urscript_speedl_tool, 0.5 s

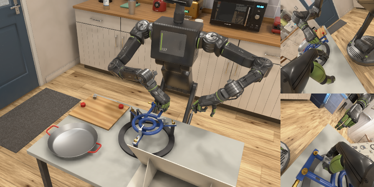R 152 846 1110, 0 100 0, 92 0 -40, 9, tips 15 30 124, 15 62 125, 6 45 62, -10 43 55, -22 42 51. L 366 802 1035, 1 100 4, 91 1 -41, 66, tips 15 -6 124, 23 -87 125, 6 -87 125, -10 -40 66, -22 -39 60. Base. Camera 967, 2 56 83, 100 -3 0

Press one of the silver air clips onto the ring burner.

speedl(in_tool([0.001, 0.000, 0.012, 0.00, -0.01, 0.00]), a=5) # right
rq_move(255) # right
set_thumb([0.003, 0.022, -0.011]) # right
set_index([0.005, -0.022, -0.013]) # right
set_middle([0.000, 0.000, 0.000]) # right
set_ring([-0.002, -0.001, 0.002]) # right
set_little([0.000, 0.000, 0.000]) # right
speedl(in_tool([0.000, 0.000, 0.000, 0.00, 0.00, 0.00]), a=5) # left
rq_move(79) # left
set_thumb([0.000, 0.000, 0.000]) # left
set_index([0.000, 0.000, 0.000]) # left
set_middle([0.000, 0.000, 0.000]) # left
set_ring([0.000, 0.000, 0.000]) # left
set_little([0.000, 0.000, 0.000]) # left
set_base([0.000, 0.000, 0.000])
